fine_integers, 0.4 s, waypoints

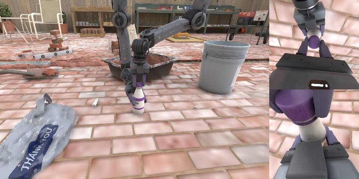R 199 -83 79, 67 56 -50, 64 -77 1, 70. L 191 -90 191, 0 0 -100, -32 95 0, 39. Base. Camera 944 49 522, -88 -19 -43, -22 98 1
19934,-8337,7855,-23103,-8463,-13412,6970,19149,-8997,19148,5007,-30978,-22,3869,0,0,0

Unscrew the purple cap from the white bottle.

19996,-8242,7844,-23123,-8350,-13265,5986,19149,-8997,19148,17624,-26008,-46,2914,2,25,-1
